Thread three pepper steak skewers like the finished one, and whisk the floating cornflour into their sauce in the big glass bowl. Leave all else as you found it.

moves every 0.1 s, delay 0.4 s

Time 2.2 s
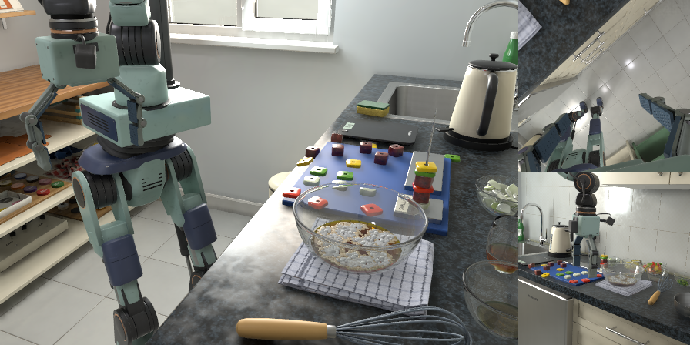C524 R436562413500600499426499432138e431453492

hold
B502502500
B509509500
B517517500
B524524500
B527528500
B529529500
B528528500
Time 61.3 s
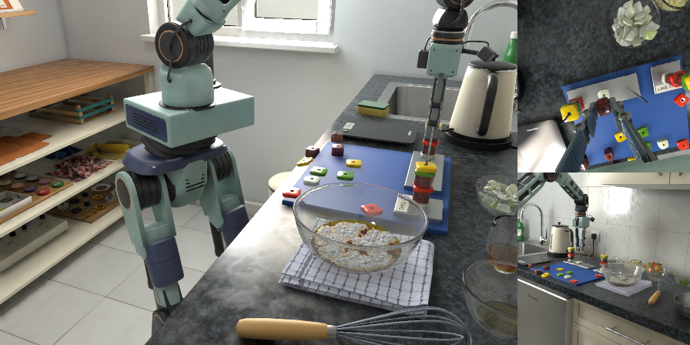C524 R600577486501600499462500407028e517475497

R500505499500500500520
R500502500
R500501500
hold
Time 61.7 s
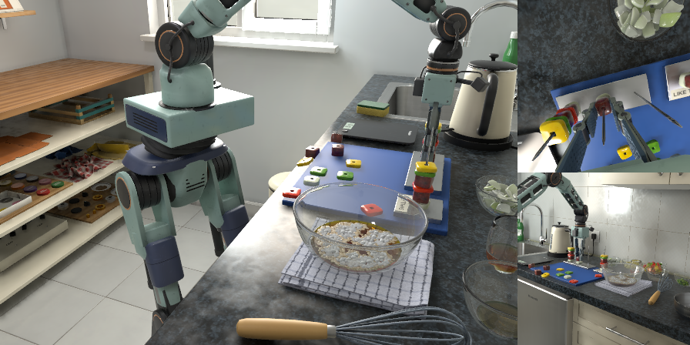C524 R600590486501600499462500407028e521480495

hold
hold
hold
hold
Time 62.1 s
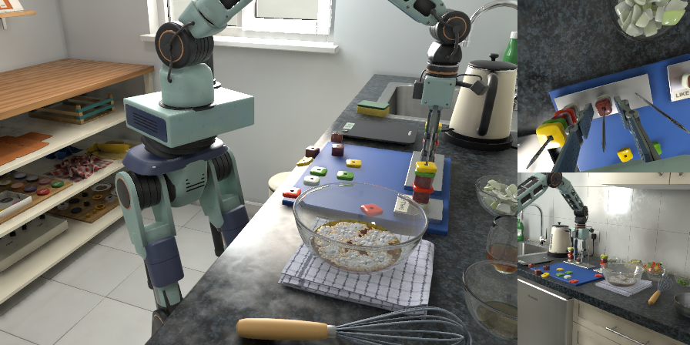C524 R600591486501600499462500407048e522481495

R486494506
R470488510
R458487505500499499500
R452491496
R452495486500498501500
R452498480500497501500
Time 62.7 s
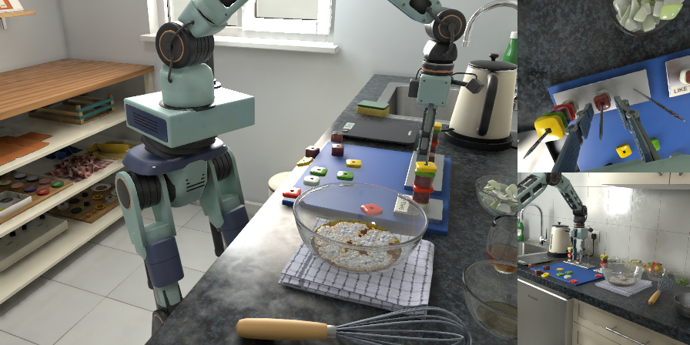C524 R595589488501600499462500407048e520479495

R451499477501497501500
R452499476501497501500
R453499476500497501500
R452499476500497501500
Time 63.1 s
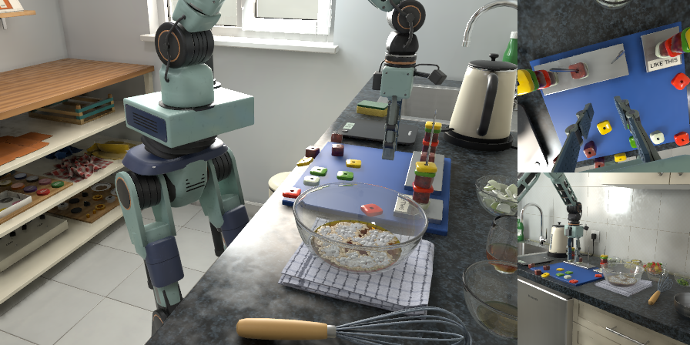C524 R575586485501600499465499407048e505465497

R451498476500497500500
R453498476500497500500
R453499477500497501500
R453500477500497501500
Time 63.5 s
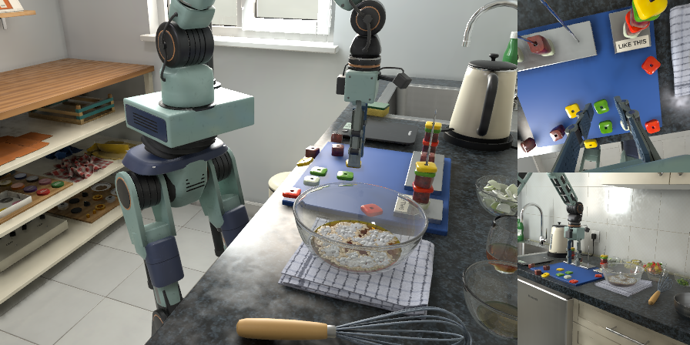C524 R553586475501600499469500405048e492458496

R459504479500497501500
R469509484
R482509491499499501500
R494504497
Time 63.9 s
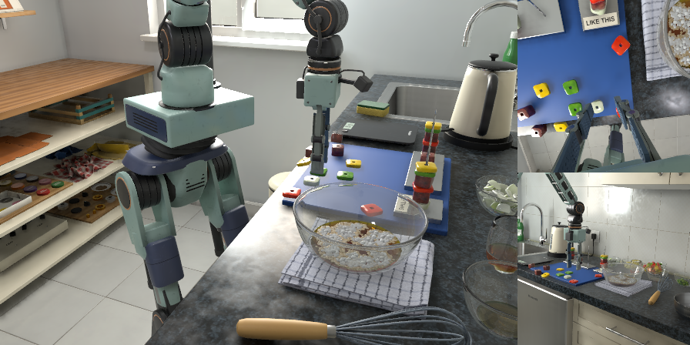C524 R531585464502600500474500404048e479453497

R499501500
hold
hold
R500500500
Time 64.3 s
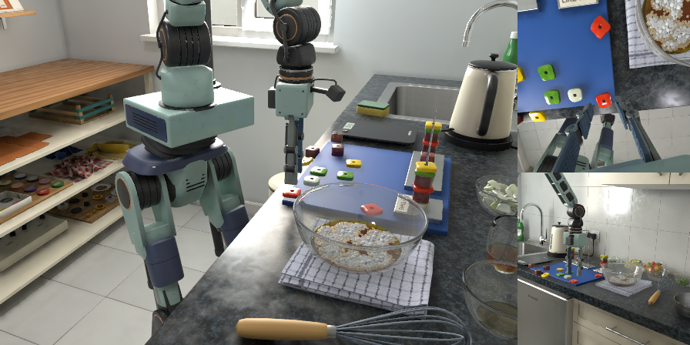C524 R520588459501600499476500403048e474453496

R500502500
R500510500500502500500e502504490
R500519501500503500500e505507485
R499522500
R500519500500501500500
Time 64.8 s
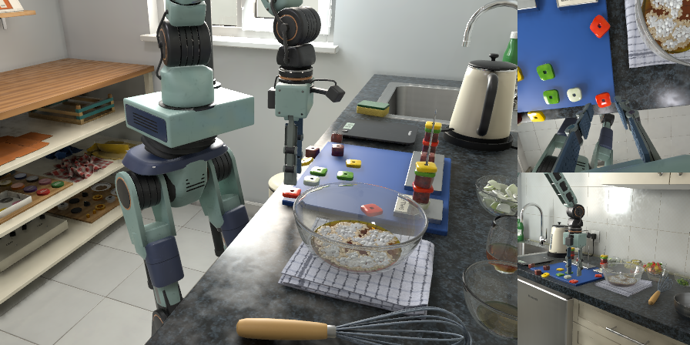C524 R520588459501600499476499403048e474453496

R500510500
R500503501
R500500500500500500483
hold
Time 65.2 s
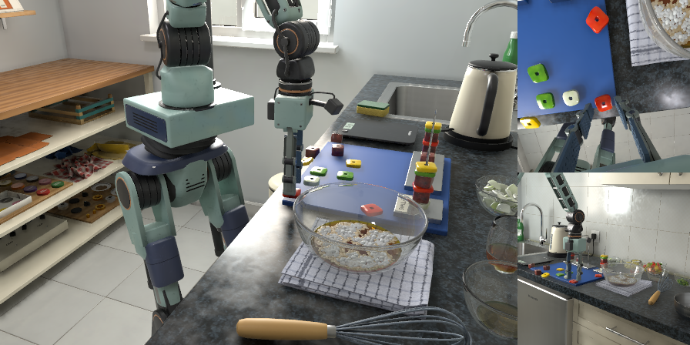C524 R520595459501600499473499404048e476455490

hold
hold
R500498500
R502484501
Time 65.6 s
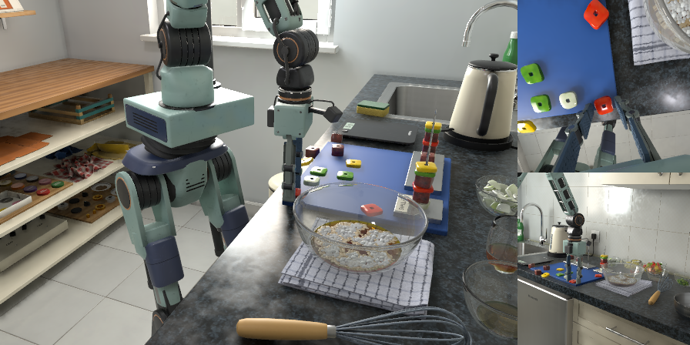C524 R520598459501600499473499404046e478457489

R508470502
R522468508500501500500
R536473513500502500500
R544477515500502500500
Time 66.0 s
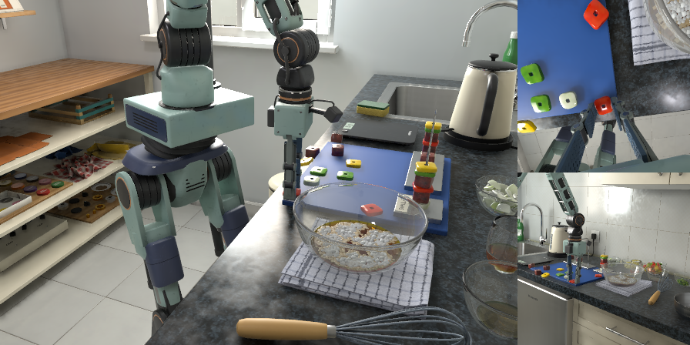C524 R520598459501600499473499404033e478456489

R544479515500502500500
R544480516501502500500
R545481516
R546481516500502500500
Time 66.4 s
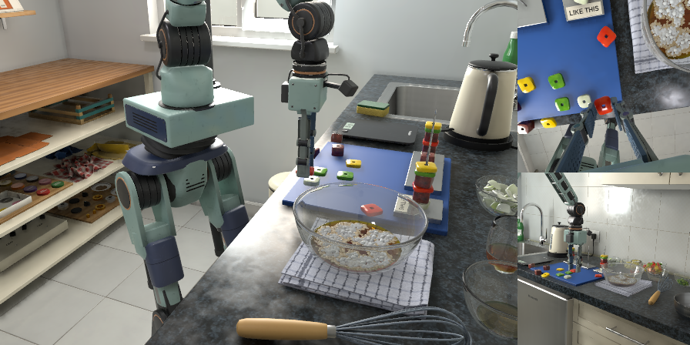C524 R529585462501600499471499404033e476453497

R545481516
R546480516500502499500
R545480516500502499500
R544480515500502499500
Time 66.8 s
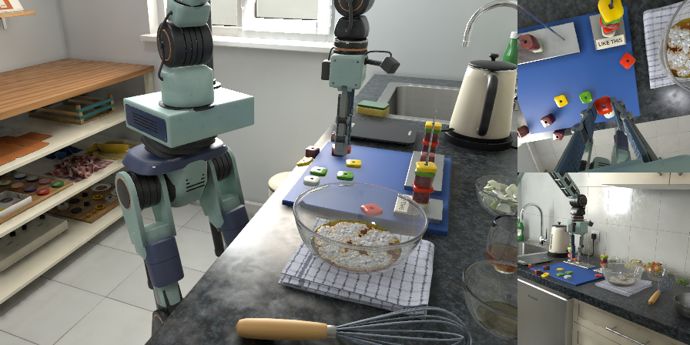C524 R549575469500600499469500405033e483454497

R546481516500502499500
R547487516500502500500
R546493516500502500500
R543499515
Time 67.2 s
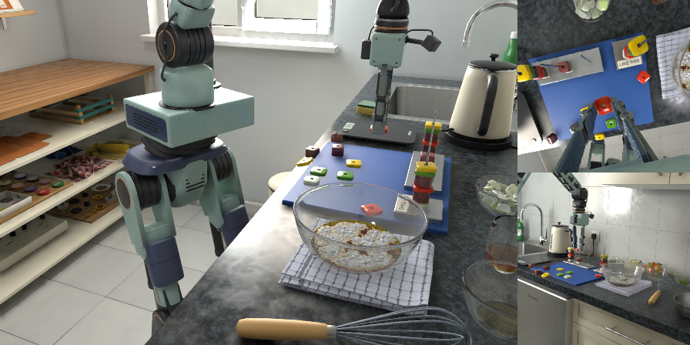C524 R569567476500600499466499406033e493458497

R537501514500501499500
R521503508
R506503502
R500502499
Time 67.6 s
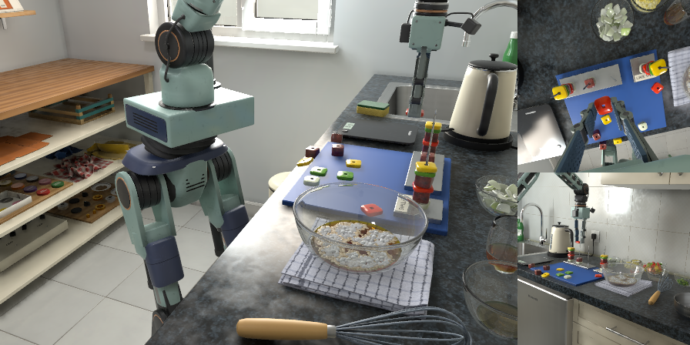C524 R589560482500600499463499407033e506466497

R500502499
hold
hold
hold
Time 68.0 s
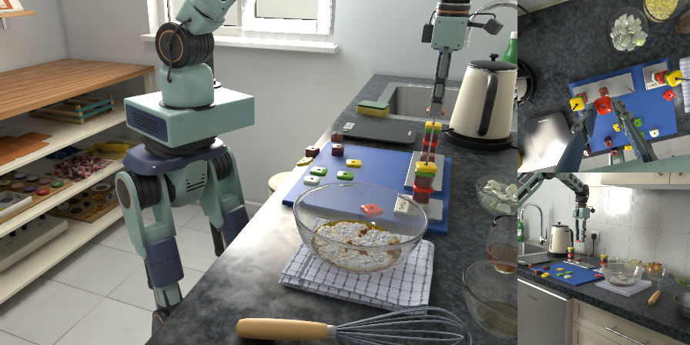C524 R600561486500600499462499408033e515472498

R500506500
R500512500
R500517500
R500521500
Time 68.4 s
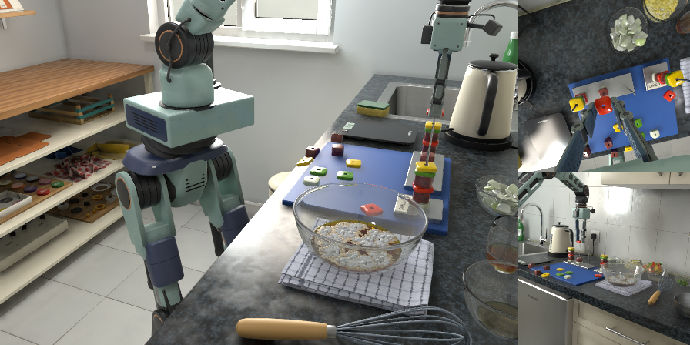C524 R600562486501600499462499408033e514472498

R500531500
R500539500e508512492
R500537500
R500529500
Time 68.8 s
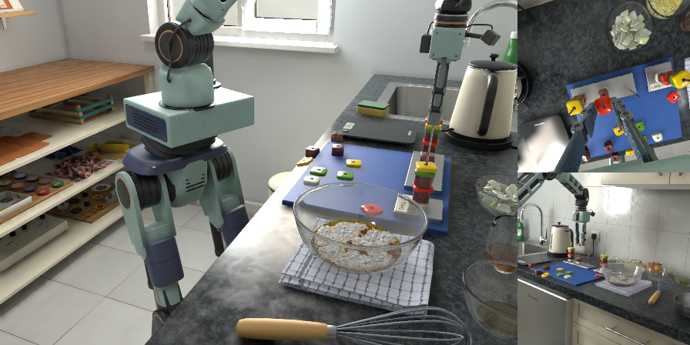C524 R600567486501600499462499408033e515473497

R500517500
R500506500500500500514
R500501500
hold
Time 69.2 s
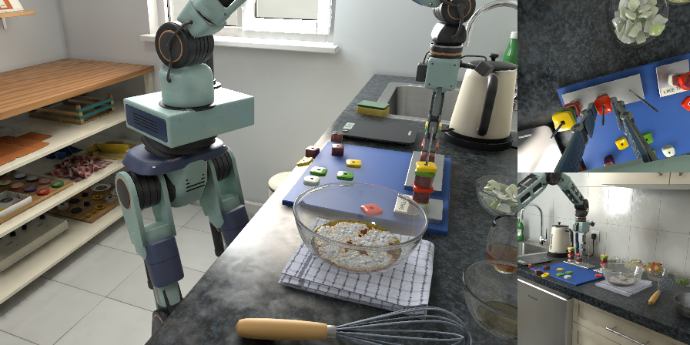C524 R600583486501600499462499408033e519478494

R500500500
hold
R500500500
hold
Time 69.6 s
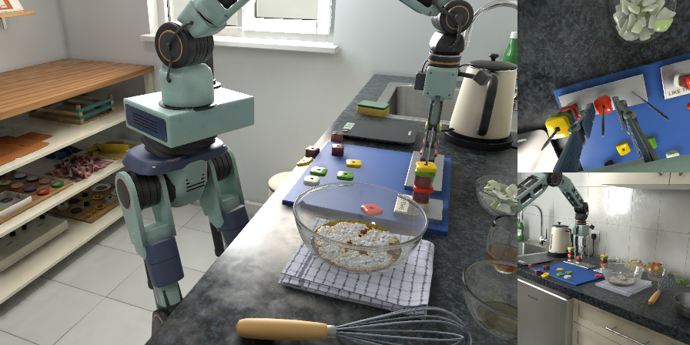C524 R600586486501600499462499408047e520479494

hold
R488497505
R474494510
R464495516500499500500
R461498520500497500500
R459499524500496500500
R460498526500494500500
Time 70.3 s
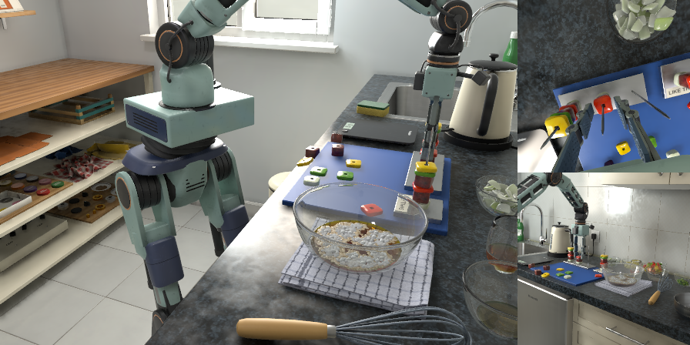C524 R598586487501600499462499408047e519478494

R462499526500493501500
R462500526500493501500
R461499526501493501500
R462499526501494501500
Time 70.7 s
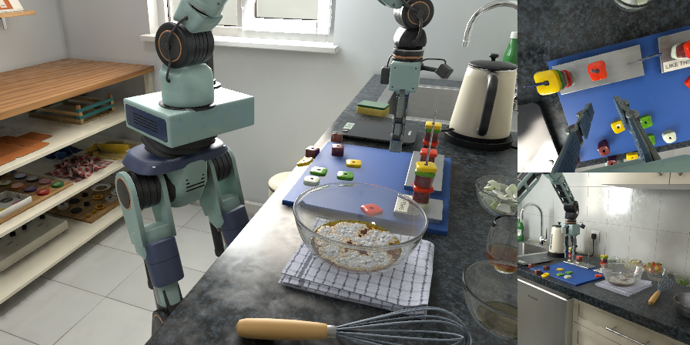C524 R581584495502600499465499406047e507466499

R468504522500495501500
R476509517500496501500
R486508509
R495505503
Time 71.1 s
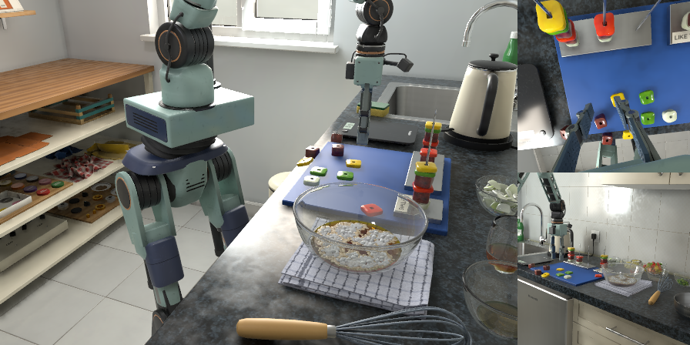C524 R564584507502600499476499403047e496457506

hold
hold
hold
R501508500500498500500
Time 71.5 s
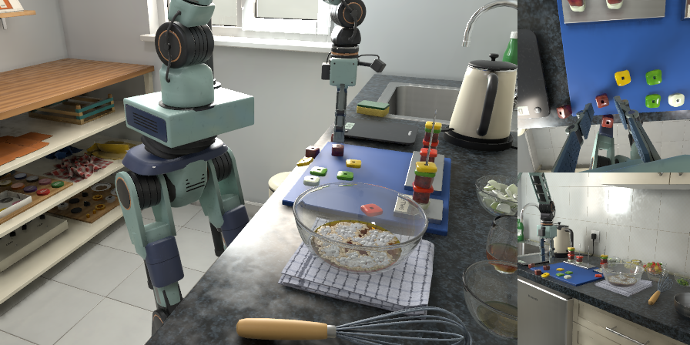C524 R553587515501600499481499402047e492454510

R501517501500497500500
R501522501
R500521500
R500513500
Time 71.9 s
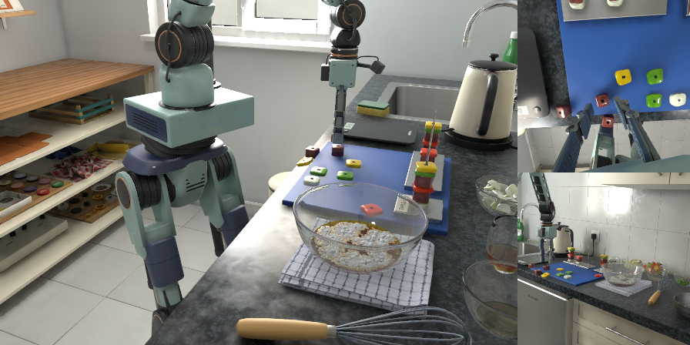C524 R553587515501600499481499402047e492454510

hold
hold
R499499500500500500478
hold
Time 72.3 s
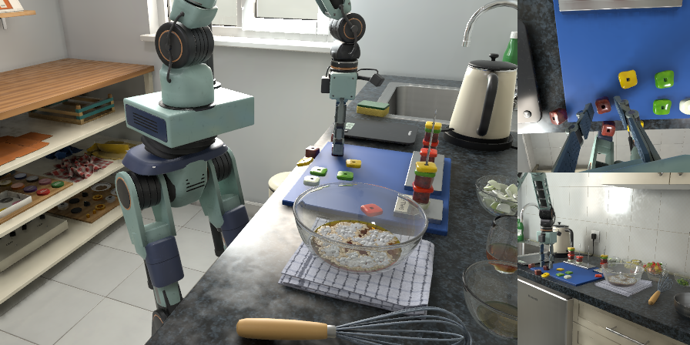C524 R553596515501600499484499401047e498458508

R500500500
hold
hold
hold
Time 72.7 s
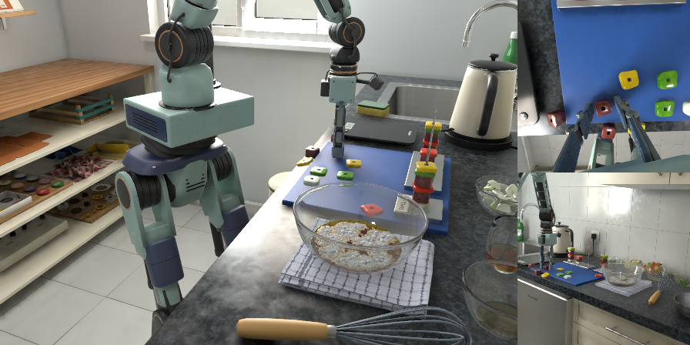C524 R553597515501600499484499401047e499458507

R500498500
R502485499
R505470497
R515465490500502500500
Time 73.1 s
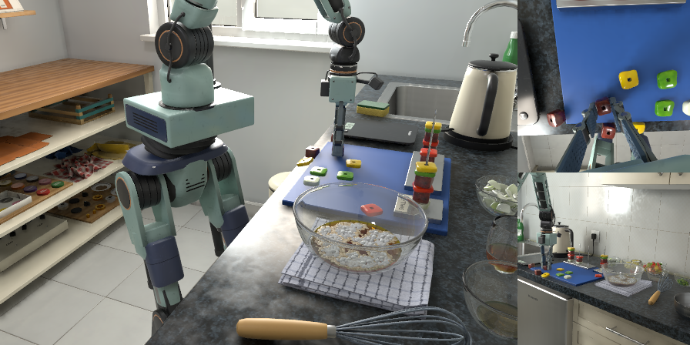C524 R553597515501600499484499401028e499458507

R527467484500504500500
R534471480500505501500e504504490
R535473479500505500500
R536472478500506500500
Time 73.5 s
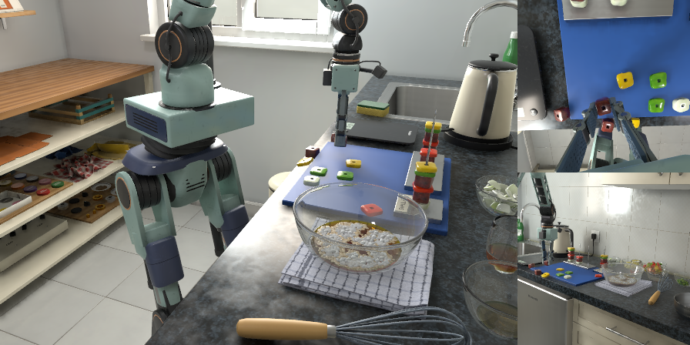C524 R555588514501600499483499401028e495456508

R535472479500506500500
R535473479500505500500
R535474478500505499500
R537478477500505499500
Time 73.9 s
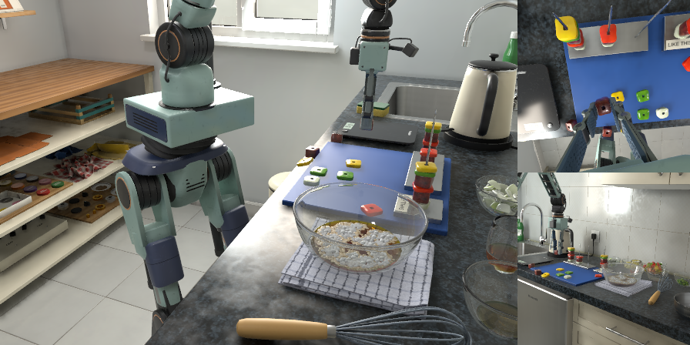C524 R569575505501600499476499403028e495456505

R538484477500505500500
R536493478500505500500
R531500481
R519503489499501499500
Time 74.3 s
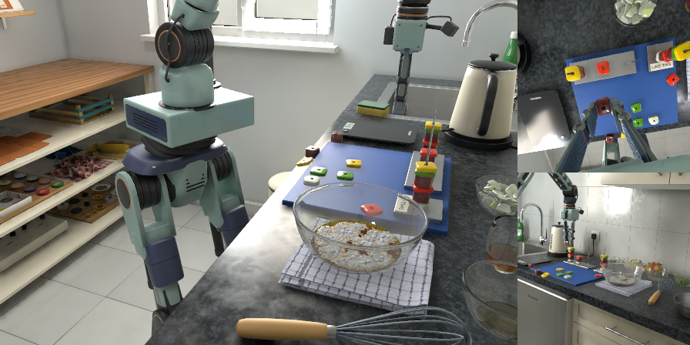C524 R585562495501600500468500405028e501461502

R506504496499501499500
R500502500
R500502500
hold
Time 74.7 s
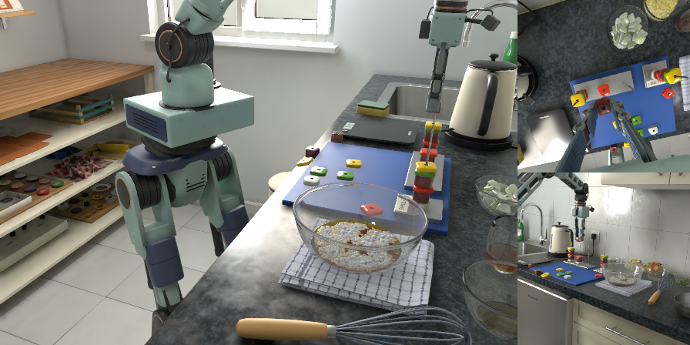C524 R599560486500600500462500407028e513471497

hold
hold
hold
hold
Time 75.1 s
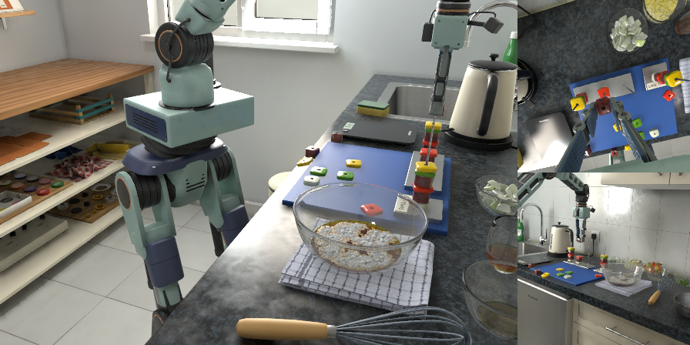C524 R600561486501600499462500408028e514472497

R498504501
R497510501
R498514500
R500517500
R500527500
R500536501
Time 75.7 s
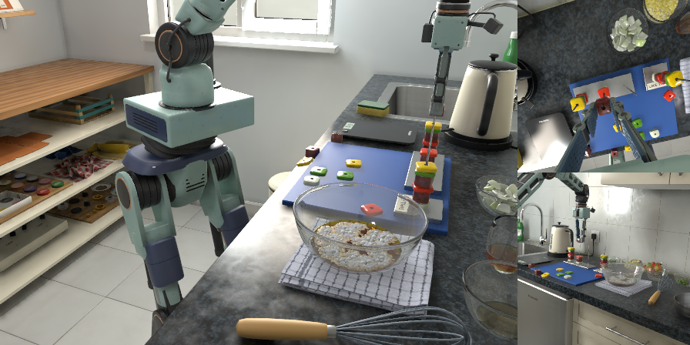C524 R600561486501600499462500408028e514472497

R500534500
R500527500
R500516500
R500507500500500500520
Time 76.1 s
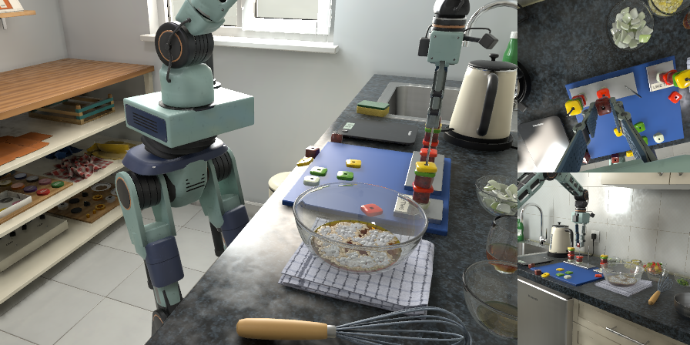C524 R599570486501600499462500408028e516474496

hold
hold
R500500500
hold
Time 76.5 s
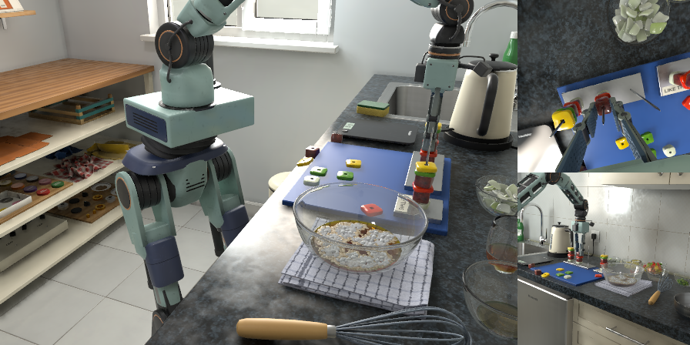C524 R599582486501600499462500408028e519478495

hold
R486497505
R470495510e477477501
R458496508500499499500
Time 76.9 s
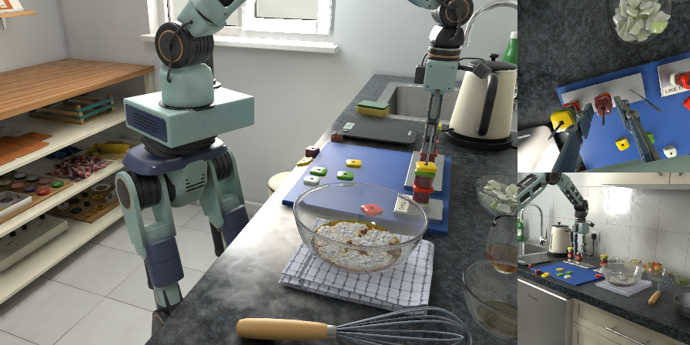C524 R599583486501600499462500408048e519478495

R452500501500497500500
R450504493500495501500
R451505487500495501500
R452505485501495501500
